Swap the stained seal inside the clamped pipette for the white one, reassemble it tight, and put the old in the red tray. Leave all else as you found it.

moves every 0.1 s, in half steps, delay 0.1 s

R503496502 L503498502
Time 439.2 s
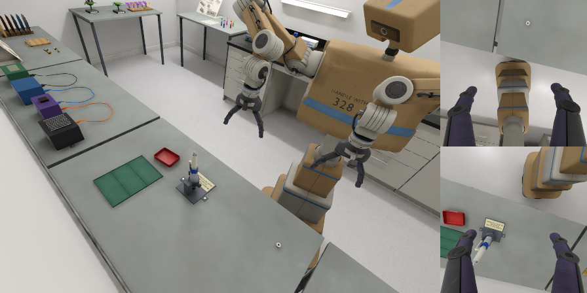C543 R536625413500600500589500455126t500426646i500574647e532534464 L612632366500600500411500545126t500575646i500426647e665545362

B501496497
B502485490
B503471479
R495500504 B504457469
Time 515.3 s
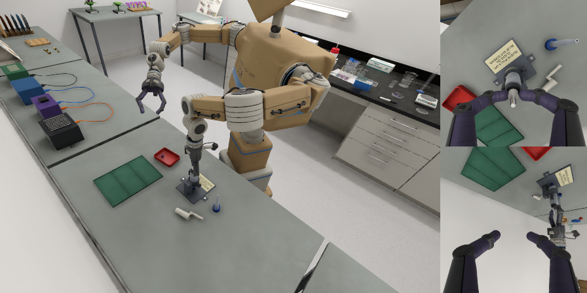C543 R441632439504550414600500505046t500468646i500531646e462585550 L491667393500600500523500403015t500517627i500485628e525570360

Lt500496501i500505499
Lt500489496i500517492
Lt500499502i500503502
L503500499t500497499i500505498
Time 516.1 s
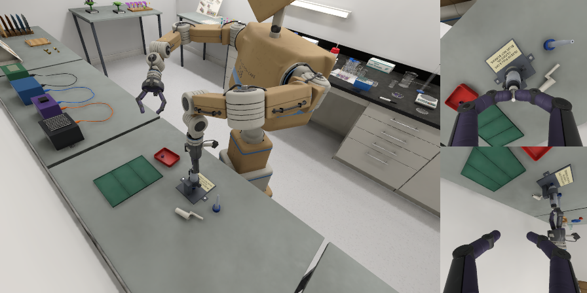C543 R442631439504550413600500505046t500468646i500531646e462585550 L491666393500600500523500403004t500510627i500490627e525570360

L504524498t500496500i500506499
L503526499t500495500i500509498
L503524499t500493499i500512497
Lt500491498i500515495
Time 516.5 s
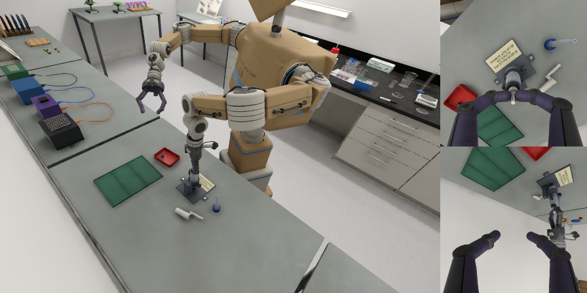C543 R442632439504550413600500505046t500468646i500531646e462586550 L491667393500600500523500403004t500510625i500489626e525571360

Lt500490497i500516493
Li500517493
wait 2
L503512499t500495499i500509497
L503504499t500499500i500501500
L503502499t500502500i500498500
Lt500505500i500496500
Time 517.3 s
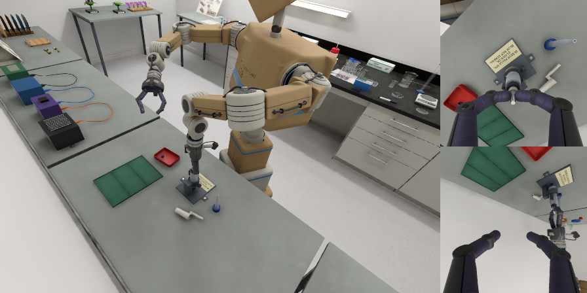C543 R441632439504550414600500505046t500468646i500531646e462586550 L491667393500600500523500403004t500510625i500489626e525571360

L504500500t500509503i500493502
L504496500t500512506i500490505e499492502
L504484500500498500500t500511506i500489506
L503470502500494500500t500505502i500490506
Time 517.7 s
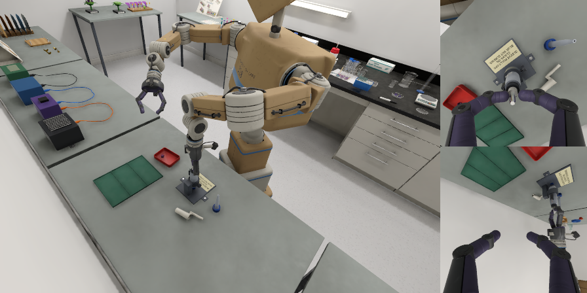C543 R441632439504550414600500505046t500468646i500531646e462586550 L491667393500600500523500403021t500520629i500482627e525569360

L505450499500488500500t500501500i500498502
L510440492499482502500t500499500
L531446474500474504500i500503499
L555466454498468508500
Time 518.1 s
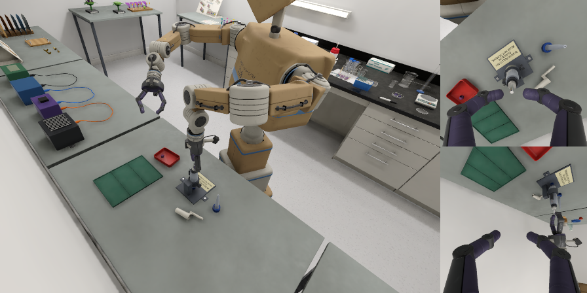C543 R441632439504550413600500505046t500468646i500531646e462586550 L492657392499600499532500405028t500522630i500477631e529563357

L576484434495462509500i500501500
L585496422494458510500e583498433
L579510428494462510500
L566522444493470508500
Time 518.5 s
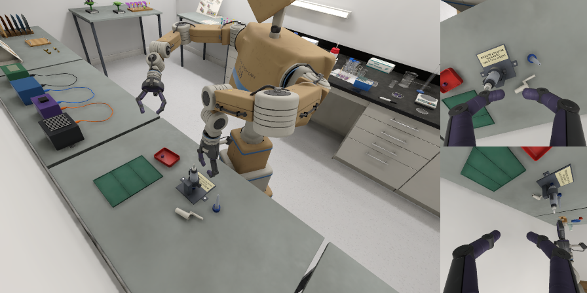C543 R442632439504550414600500505046t500468646i500531646e462586550 L507654378492600495557501418027t500522630i500479631e546563343

L549540459495478504500
L532554473496484502500
L517562487
L506564497
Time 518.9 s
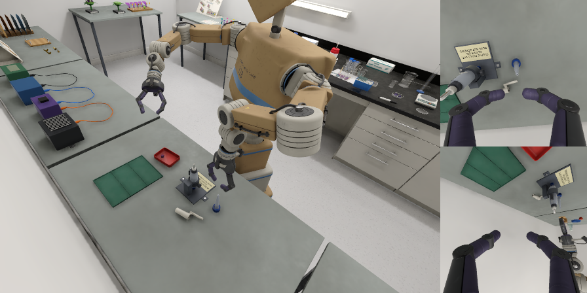C543 R442632439504550414600500505046t500468646i500531646e462586550 L516664370490599491568500427027t500522630i500479631e551571339

L503554502
L502538504
L502520501
L502506501
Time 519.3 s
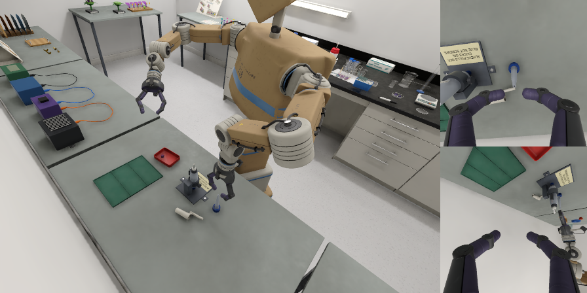C543 R441632438504550414600500505046t500468646i500531646e462586550 L516674370490599491568500427027t500522630i500479631e550576340

L502500501
hold
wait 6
L501498503
hold
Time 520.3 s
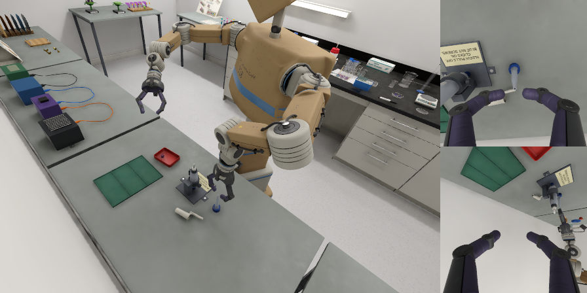C543 R442632438504550414600500505046t500468646i500531646e462586550 L516675369490599491568500427027t500522630i500479631e550577340

hold
hold
L503508502496500502500t500499499i500503499
L503522502493500508500t500497498i500506497
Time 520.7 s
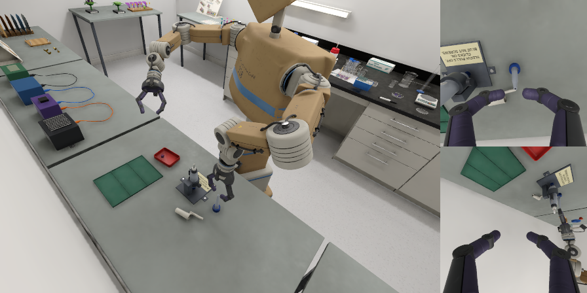C543 R442632438504550414600500505046t500468646i500531646e462586550 L516675370489599490568500427026t500522630i500479631e549577340

L503540502488500512500t500499499i500502499e482530510
L504556500486500515500t500500501i500499501e479540516
L504564500484500519500e486558515
L506564501484500519500e500574512
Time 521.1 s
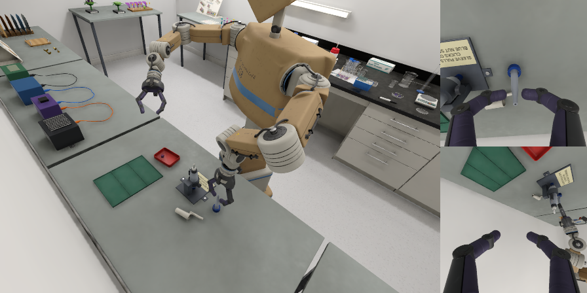C543 R441632439504550414600500505046t500468646i500531646e462586550 L516686369480596481568500427024t500521630i500481630e546585342

L506550501486500515500e504564509
L504530500491500511500t500495500i500505500
L502514501
L502506501t500495500i500505500
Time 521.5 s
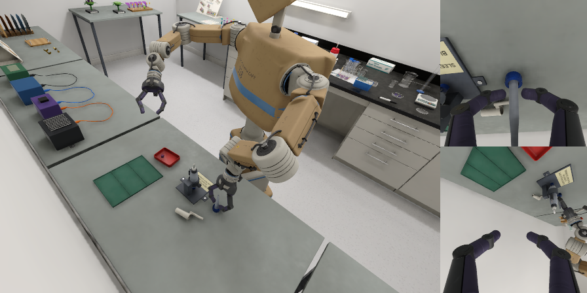C543 R442632438504550414600500505046t500468646i500531646e462586550 L516694369473593475568500427018t500517630i500483631e547595344

L501500503t500497500i500505500
Lt500498500i500505500
Lt500497500i500505500
Lt500498497i500506496
Lt500489492i500519487
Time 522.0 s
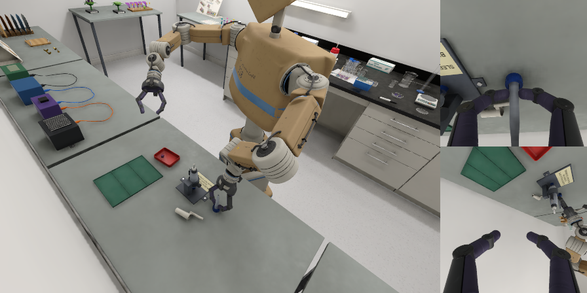C543 R441632439504550414600500505046t500468646i500531646e462586550 L516694369473593475568500427011t500515631i500487631e547595344

Lt500482486i500528476
Lt500481486i500529476
Lt500479485i500530475
L502494501t500480486i500530476
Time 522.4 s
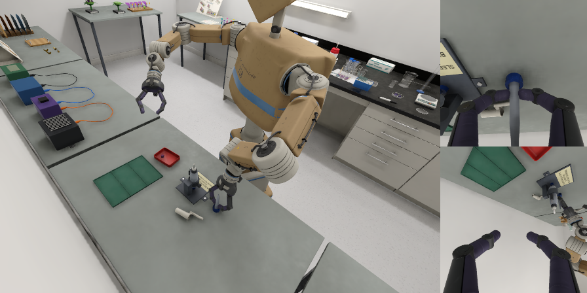C543 R442632439504550414600500505046t500468646i500531646e462586550 L516695369473593475568500427010t500514629i500488630e547595344

L502484501499494502500i500530477
L502468501500488500500t500482487i500529478
L501442503500476500500t500483488i500527479
L500414504500466500500t500484489i500525481e443440527
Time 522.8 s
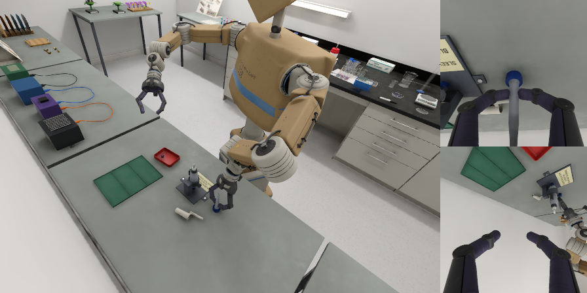C543 R442632438504550414600500505046t500468646i500531646e462586550 L516690369474593474572501431009t500514630i500488631e544592344

L498392503498456499500t500485490i500524482e423398540
L495380504498450499500t500486491i500523484e427370552
L487380513497450498500e440358567
L474384529497454498500i500522484e452354581
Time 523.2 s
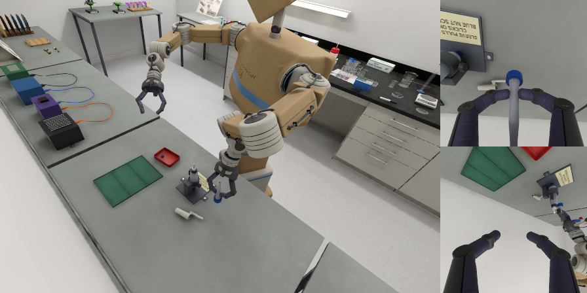C543 R441632439504550414600500505046t500468646i500531646e462586550 L516669370482593467590502456009t500514630i500488631e531569354

L449396551499462497500i500522485e461374593
L429410570499470497500t500487491i500521485e466408594
L422436577501478498500t500487492e467440599
L425454572500486500500e471462589
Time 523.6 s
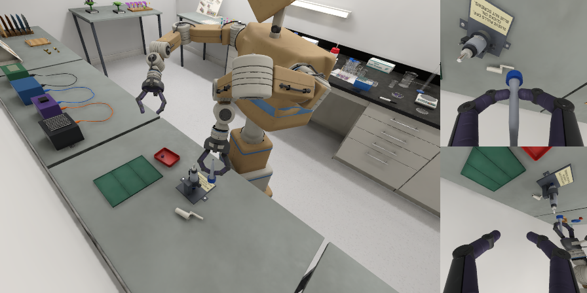C543 R441632439504550414600500505046t500468646i500531646e462586550 L504650380492593463598500479009t500514630i500488631e524548373

L434470561500492500500e473484573
L452484546502496501500e479502551
L473504526
L491520511
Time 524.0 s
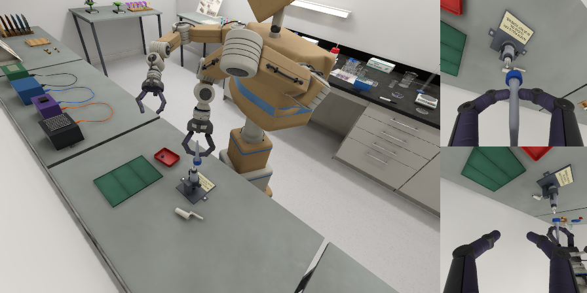C543 R441632439504550413600500505046t500468646i500531646e462586550 L492645392495593463599500485009t500514630i500488631e519547384

L499518502500500500500
L503508499
L503500499
hold
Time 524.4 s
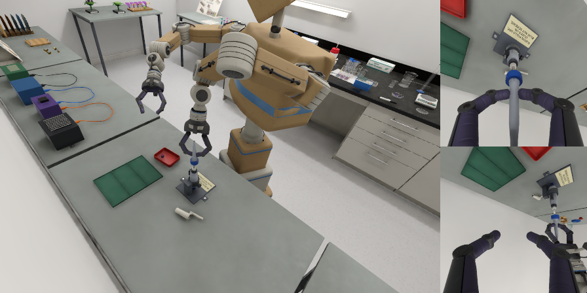C543 R441632439504550414600500505046t500468646i500531646e462586550 L491648393495593463599500485009t500514630i500488631e518549385

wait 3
L504498498
L505498496
hold
hold
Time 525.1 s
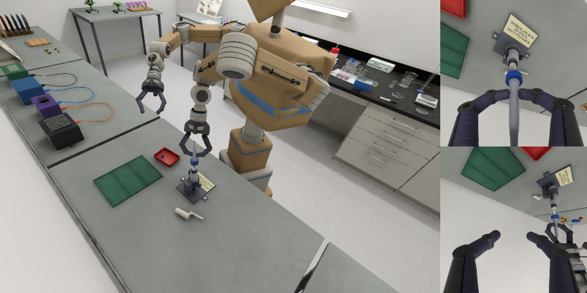C543 R441632439504550413600500505046t500468646i500531646e462586550 L491648392495593463599500485009t500514630i500488631e518549385

hold
L502508501
L502518501
L502528501
L502532501
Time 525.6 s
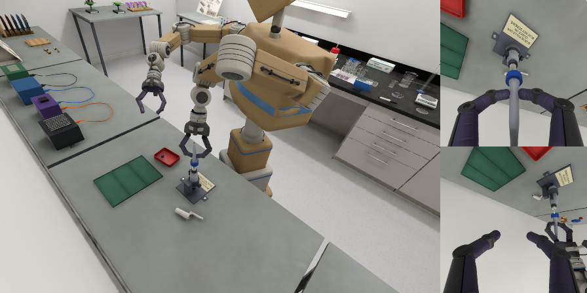C543 R441632439504550413600500505046t500468646i500531646e462586550 L491651392495593463599500485009t500514630i500488631e517552385

L503532499
L505530499
L505524499
L503520499
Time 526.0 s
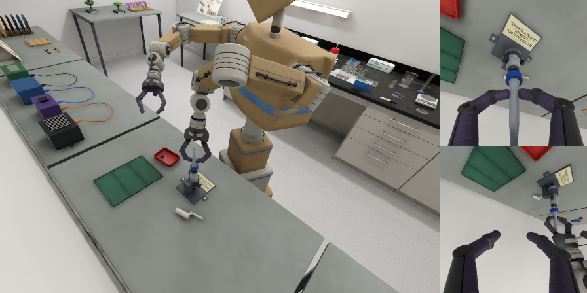C543 R441632439504550413600500505046t500468646i500531646e462586550 L491658392495593463599500485009t500514630i500488631e515557386

L503518499
L505516499
L505510499i500522484
Lt500486491i500523484
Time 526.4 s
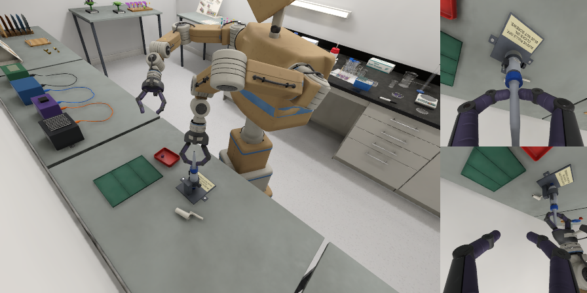C543 R441632439504550413600500505046t500468646i500531646e462586550 L491661392494593463599500485010t500514630i500488630e514559386

Lt500484490i500525482
Li500526481
Lt500487493i500521487
L503500499t500496498i500508496
L503498499t500501500i500499500
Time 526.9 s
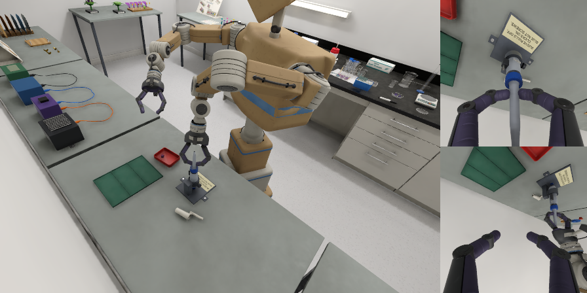C543 R441632439504550413600500505046t500468646i500531646e462586550 L491661393495593463599500485010t500514630i500488630e514559386

L504496498t500503500i500497500
Lt500505500i500495500
Lt500515500i500484500
L504500500t500512500
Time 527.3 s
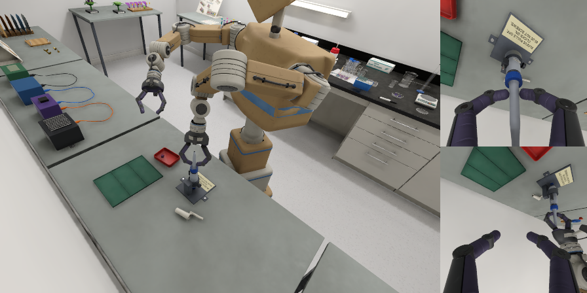C543 R441632439504550413600500505046t500468646i500531646e462586550 L491661392495593463599500485021t500521630i500483630e514559386

L504506498t500508500i500490500
L504512498
L504520498
L504524498t500499500
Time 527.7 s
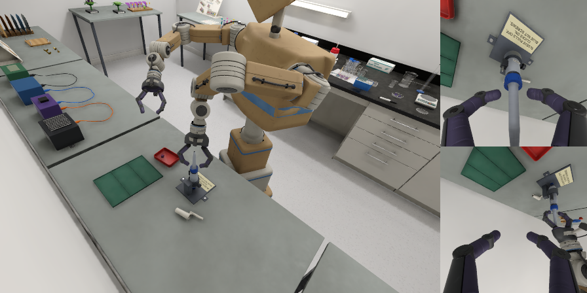C543 R441632439504550413600500505046t500468646i500531646e462586550 L491664392495593463599499485040t500529630i500473630e514561386

L504524498
L504520498t500493500i500505500
L503512499t500494500
L503504499t500496500i500505500
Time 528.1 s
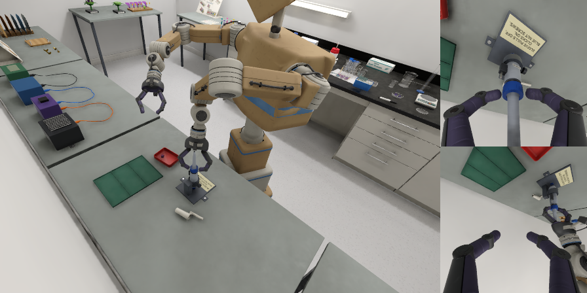C543 R441632439504550414600500505046t500468646i500531646e462586550 L491668392495593463599500485031t500524630i500475630e513565386

Lt500498500i500505500
L503498499t500500499i500506498
Lt500490495i500519490
Lt500482489i500530480
Lt500481489i500530479
Lt500481489i500530481
L505498499499502502500t500483491i500527484
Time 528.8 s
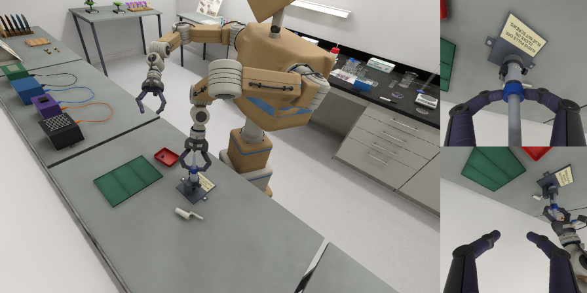C543 R441632439504550413600500505046t500468646i500531646e462586550 L491669392495593463599500485026t500521629i500479630e513565386

L503498499499510502500t500485492i500526485
L504498498500522500500t500486493i500524487
L504498498502546501500t500488494i500522488e508506470
L504498498500568500500t500489495i500520490
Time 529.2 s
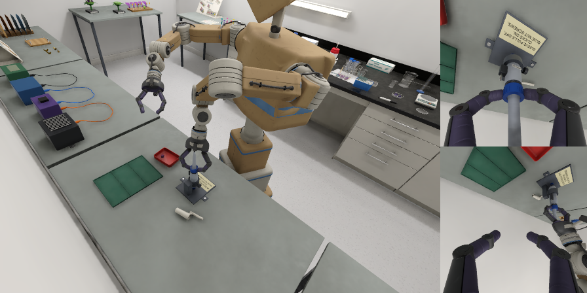C543 R441632439504550413600500505046t500468646i500531646e462586550 L491669392489593464595500470026t500521629i500479630e514565384

L504498498500594500500t500490495i500519490e523508433
L505498499500610500500i500518491e540524401
L505498499500618500500t500490496
L505498499500616500500t500491496i500517492
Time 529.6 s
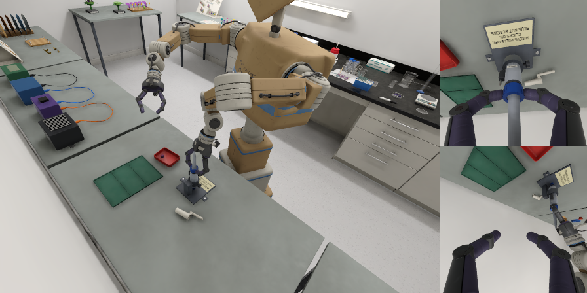C543 R441632439504550414600500505046t500468646i500531646e462585550 L490669392468593481551500414026t500521629i500479630e521567367

L505498499500618500500
L505498499500616500500
L504498498502622501500e588526417
L504498498502622501500i500516492e573538439
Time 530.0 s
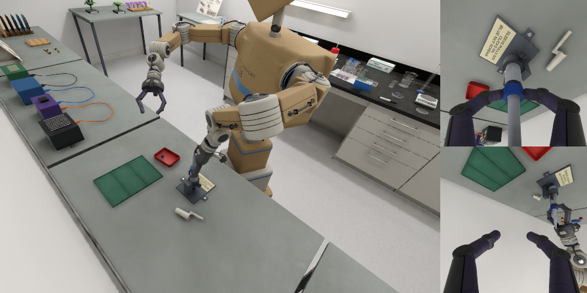C543 R441632439504550414600500505046t500468646i500531646e462585550 L490669393465593510472500404026t500521629i500479630e537570348

L504498498501626503500
L504500498501630503500
L504500498500630500500e471498518
L504498498500628500500
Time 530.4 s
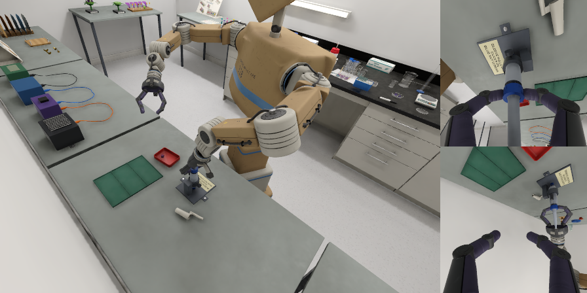C543 R442632439504550414600500505046t500468646i500531646e462585550 L491669394486593534408500462026t500521629i500479630e540572345

L504498498500626500500e430498559
L504500498500626500500e419500575
L504500498500628500500e413502593
L502498497500628500500e415508608
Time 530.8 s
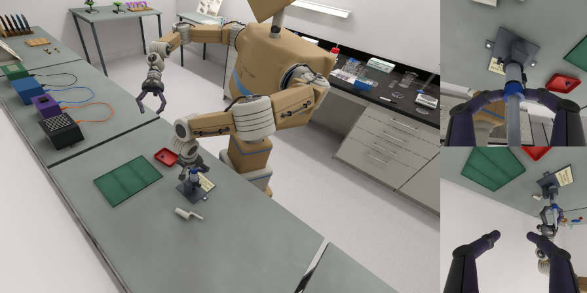C543 R441631439504550413600500505046t500468646i500531646e462586550 L492669394518593533412500547026t500522629i500479630e526572359

L504498498500628500500e427516617
L504498498499626502500e440512613
L503498499499628502500
L503498499500622500500
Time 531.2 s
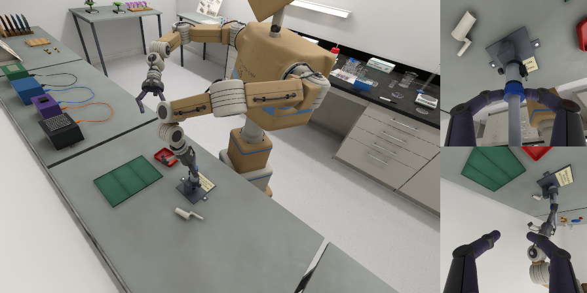C543 R441631439504550413600500505046t500468646i500531646e462585550 L492669393537593507482500598026t500522629i500480630e514572381

L503498499500612500500t500491496i500514493
L503498499500596500500t500492496e490484552
L504498498500570500500t500496498i500507497
L505498499500544500500t500501500i500500501
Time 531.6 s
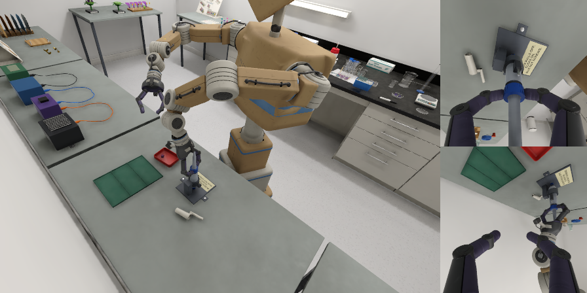C543 R441632439504550414600500505046t500468646i500531646e462586550 L492669392533593482548500588026t500522629i500480630e511568392

Lt500502500i500498500
L504498500500494500500t500504500i500496500
L503498499500466500500t500506501i500494499
L503498499500440500500i500493500
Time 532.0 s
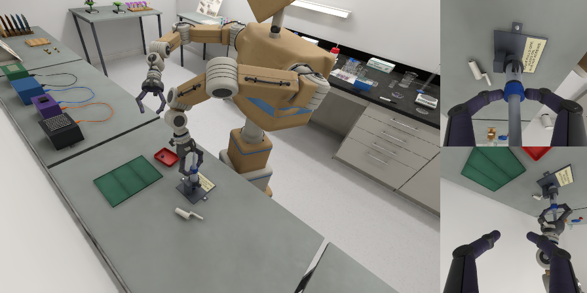C543 R441632439504550413600500505046t500468646i500531646e462586550 L492669392533593482547500588034t500527630i500476630e511568392

L504498500500414500500t500502500i500496500
L505498499500394500500
L505498499500380500500t500499500
L505498499500374500500
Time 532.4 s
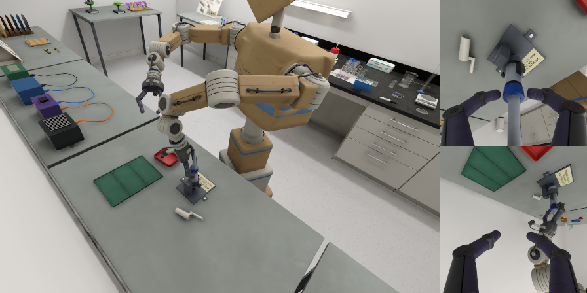C543 R441632439504550413600500505046t500468646i500531646e462586550 L492669393537593507480500598040t500529630i500472630e514573381

L505498499500372500500
L505498499502374501500
L505498499502374501500
L504498498500374500500
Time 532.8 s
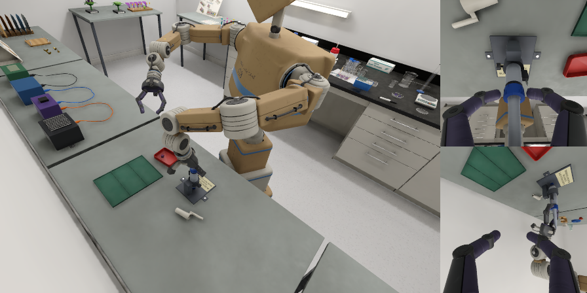C543 R441632439504550414600500505046t500468646i500531646e462586550 L492669394517593533411500545040t500528630i500472630e528580356

L503496499500374500500
L502496501500372500500
L502496501502370501500
L501498503502372501500
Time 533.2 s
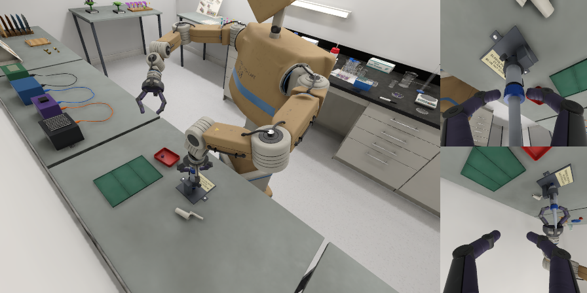C543 R442632439504550414600500505046t500468646i500531646e462586550 L491669393484593533409499459040t500528630i500472630e546588342

L502498504502374501500
L502498504501372498500e488512509
L501498503501380498500
L499498502500384500500
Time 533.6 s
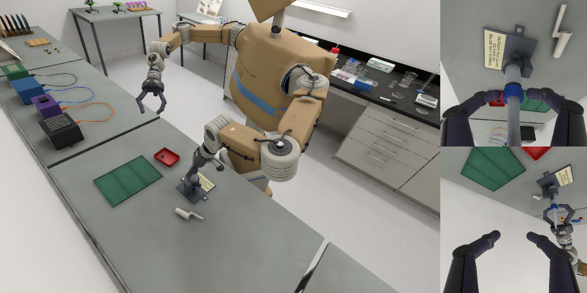C543 R442631438504550414600500505046t500468646i500531646e462585550 L491669393465593511473500404039t500528630i500472630e546591343

L501498503500386500500e406480565
L501496503500388500500e389442586
L502496501498388499500e388418608
Re499500495 L501496498497382498500e399412624
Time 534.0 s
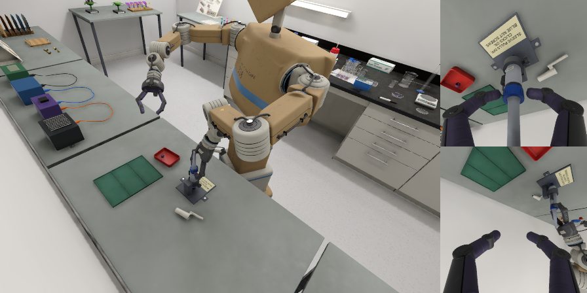C543 R441632439504550414600500505046t500468646i500531646e462586550 L491669393467593483549502413039t500528630i500472630e526582359

Re499500495 L502496497497382498500t500495500i500505500e423418627
L502496497498394499500e451442603
L503494499500412500500i500505500e471464576
L503496499500440500500t500497500i500505500e485484545
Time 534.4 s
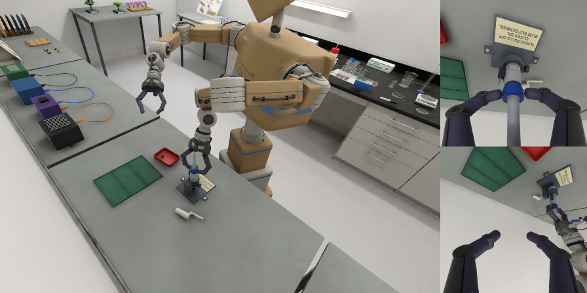C543 R441632439504550413600500505046t500468646i500531646e462585550 L491669392488593464595500468031t500524630i500476630e514570380

L503498499500462500500i500505500
L504496498500480500500t500498500i500499500
Lt500494496i500513494
Lt500486491i500525485
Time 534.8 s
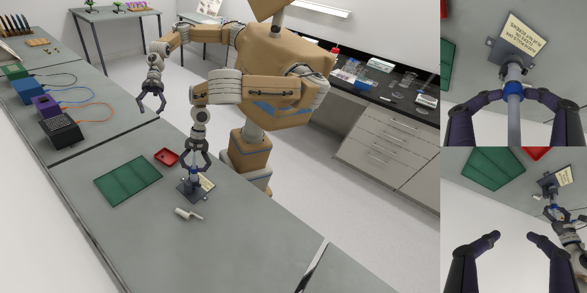C543 R441632439504550414600500505046t500468646i500531646e462585550 L491669392495593463599500486028t500522630i500477631e513569383

Lt500482488i500531478
L503498499500502500500t500485491i500527483
L503498499500512500500t500484491i500527484
L503498499500524500500t500486493i500525486
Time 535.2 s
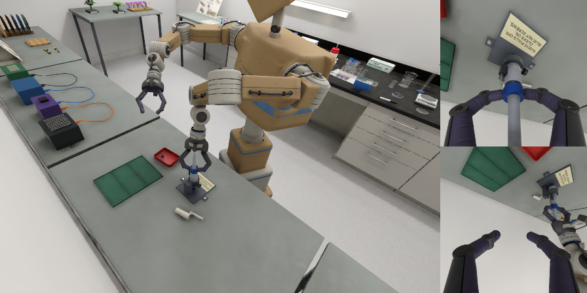C543 R441632439504550413600500505046t500468646i500531646e462585550 L491669392494593463599500483026t500521629i500479630e513569383

L504498500500546500500t500487493i500523487
L503498499500568500500t500488494i500522489e511480477
L505498499502592501500t500489495i500520490
L505498499502612501500t500490495i500519491e539500414
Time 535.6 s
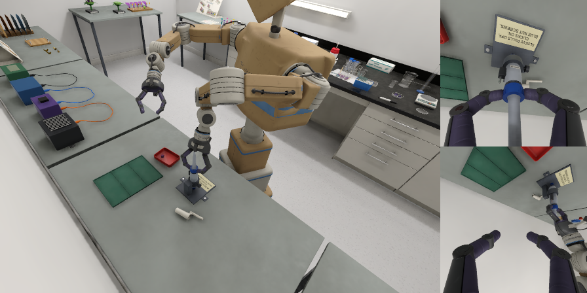C543 R441632439504550413600500505046t500468646i500531646e462586550 L490669392478593470581500441025t500521630i500479630e516566378

L505498499500618500500i500518491e559524384
L505498499500616500500t500492496i500517492
L505498499500614500500i500516492
L504498498500616500500i500515493
